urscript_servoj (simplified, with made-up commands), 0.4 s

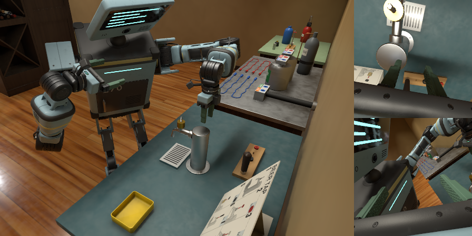R joints 77 18 -10 115 -53 88 -1, 355 -83 1201, -46 88 -7, 82 40 -40, 110. L joints 139 51 -104 106 -77 89 -97, 491 266 1000, 0 0 -100, -51 86 0, 48. Torso joints 400. Base. Camera 1204 -208 1533, -76 36 -54, 41 91 2
right: servoj([1.3371, 0.3091, -0.1812, 2.0051, -0.9283, 1.5291, -0.0096])
right: rq_move(0)
left: servoj([2.4179, 0.8935, -1.8197, 1.8491, -1.3395, 1.5546, -1.6861])
left: rq_move(144)
set_torso([0.400])
set_base([0.000, 0.000, 0.0000])

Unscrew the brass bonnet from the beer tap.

left: servoj([2.3949, 0.8282, -1.7253, 1.9393, -1.3166, 1.5815, -2.3254])
set_base([0.000, 0.000, 0.0001])
